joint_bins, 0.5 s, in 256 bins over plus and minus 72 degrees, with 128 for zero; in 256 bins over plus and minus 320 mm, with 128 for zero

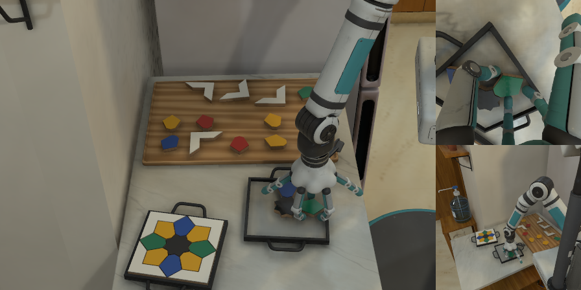R joints -42 34 121 0 26 -54, 380 294 28, -1 -1 -100, -11 99 -1, 54, tips 0 -35 146, 109 -36 132, 21 28 147, -21 28 147, -108 -35 134. Torso joints 675. Base. Camera 347 1320 1138, 17 -72 -67, -98 -20 -4

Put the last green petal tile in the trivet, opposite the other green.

130 121 131 128 132 132 89 128 128 128 128 128 128 128 128 128 128 128 128 127 128 127 128 128 128 128
